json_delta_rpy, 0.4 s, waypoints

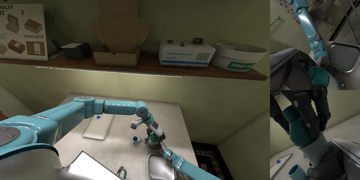R 367 79 848, -26 93 -27, 97 26 -2, 0, tips 16 37 121, 21 56 122, 6 44 118. L 376 39 935, 0 1 -100, 4 100 1, 45, tips 15 -17 124, 22 -77 125, 3 -77 125. Base. Camera 106 37 1515, 69 34 -64, 44 -90 0

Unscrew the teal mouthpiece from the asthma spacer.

{"right": {"position": {"x": 0.0, "y": -0.4, "z": -0.1}, "rotation": {"roll": -0.2, "pitch": -0.2, "yaw": -0.2}, "thumb": {"thumb_x": 1.8, "thumb_y": 23.9, "thumb_z": -9.9}, "index": {"index_x": -1.0, "index_y": -11.9, "index_z": -4.2}, "middle": {"middle_x": -1.3, "middle_y": -3.8, "middle_z": -1.9}}, "left": {"position": {"x": 0.1, "y": -1.6, "z": 0.2}, "rotation": {"roll": -0.1, "pitch": 0.0, "yaw": 45.1}, "grip": 0.32, "thumb": {"thumb_x": 3.0, "thumb_y": -36.0, "thumb_z": -11.0}, "index": {"index_x": -1.4, "index_y": 25.7, "index_z": -6.9}, "middle": {"middle_x": 0.8, "middle_y": 14.4, "middle_z": -3.8}}, "base": {"forward": -0.1, "left": -0.1, "turn_left": 0.0}}
